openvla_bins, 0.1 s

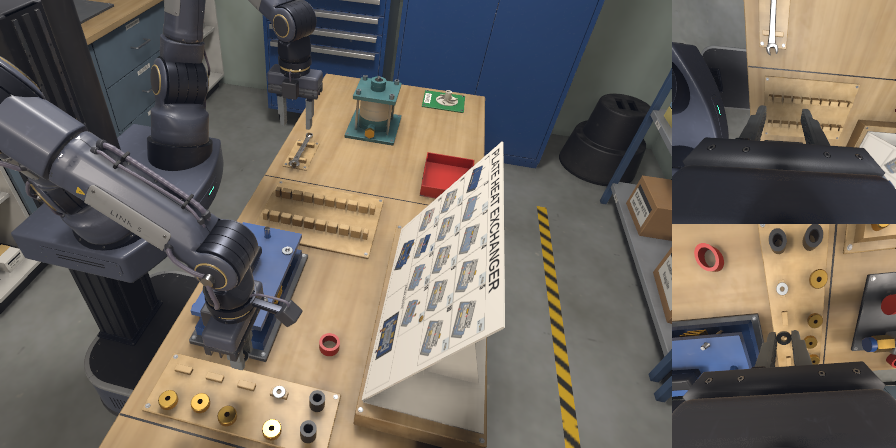R -148 204 733, -4 74 67, -24 64 -73, 21. L -91 -237 1075, -4 74 67, 97 19 -15, 50. Base. Camera 756, 4 -74 -67

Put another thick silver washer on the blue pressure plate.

126 113 133 128 128 128 0 128 128 128 128 128 128 116 128 128 128
